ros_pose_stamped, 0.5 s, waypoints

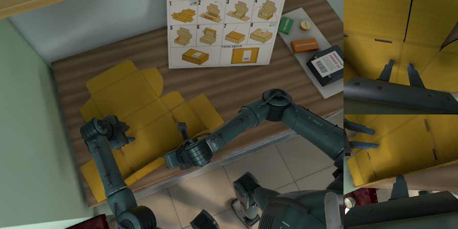R 438 112 889, 33 21 -92, -19 -94 -29, 0. L 610 173 838, -8 -41 -91, 98 -20 1, 39. Base. Camera 308 215 1793, 26 -21 -94, -63 -78 0
right_pose: {position: {x: 0.4382, y: 0.1116, z: 0.8889}, orientation: {x: -0.973, y: 0.118, z: -0.154, w: 0.129}}
right_gripper: {position: 0.0000}
left_pose: {position: {x: 0.6101, y: 0.1731, z: 0.8378}, orientation: {x: 0.758, y: 0.616, z: -0.163, w: 0.138}}
left_gripper: {position: 0.0391}
base: {forward: 0.0000, left: 0.0000, turn_left: 0.000}

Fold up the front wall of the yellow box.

right_pose: {position: {x: 0.4775, y: 0.1005, z: 0.8884}, orientation: {x: -0.984, y: 0.111, z: -0.102, w: 0.099}}
left_pose: {position: {x: 0.6065, y: 0.1745, z: 0.8228}, orientation: {x: 0.758, y: 0.617, z: -0.164, w: 0.132}}
left_gripper: {position: 0.0396}
base: {forward: 0.0000, left: 0.0001, turn_left: 0.000}
